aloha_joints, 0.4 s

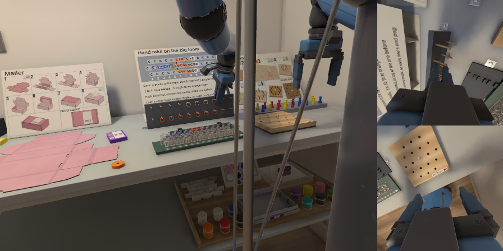R joints -5 -2 119 -1 -109 5, 435 -187 163, 14 0 -99, 0 -100 0, 94. L joints -19 30 59 -18 -71 -52, 667 79 99, 38 17 -91, -88 -24 -42, 12. Torso joints 755. Base. Camera -223 172 250, 96 4 -28, 2 -100 -8
[-0.337, 0.526, 1.026, -0.314, -1.242, -0.901, 0.13, -0.091, -0.036, 2.071, -0.016, -1.894, 0.081, 1.00, 0.755, 0.000, 0.000, 0.000]

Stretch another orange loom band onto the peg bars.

[-0.336, 0.521, 1.033, -0.310, -1.236, -0.900, 0.10, -0.091, -0.036, 2.071, -0.015, -1.894, 0.081, 1.00, 0.755, 0.000, 0.000, -0.001]
